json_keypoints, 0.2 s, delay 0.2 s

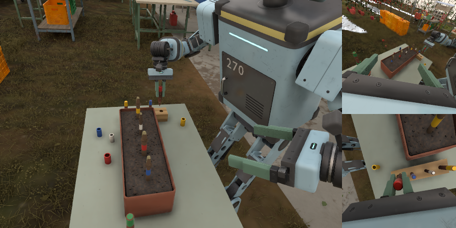R 278 -303 160, 9 31 -94, 96 -29 -1, 17. L 397 305 419, 36 -87 -35, -92 -38 1, 110. Base. Camera 701 493 706, -43 -69 -59, -88 47 9
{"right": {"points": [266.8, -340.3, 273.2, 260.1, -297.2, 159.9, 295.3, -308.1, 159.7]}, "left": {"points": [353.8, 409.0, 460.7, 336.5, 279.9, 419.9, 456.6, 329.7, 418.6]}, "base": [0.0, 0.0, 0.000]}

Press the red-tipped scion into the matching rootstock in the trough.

{"right": {"points": [326.9, -309.8, 342.3, 332.7, -268.7, 228.9, 356.7, -281.7, 228.7]}, "left": {"points": [354.3, 409.1, 460.8, 337.0, 280.0, 420.1, 457.0, 329.8, 418.7]}, "base": [0.1, 0.0, 0.000]}
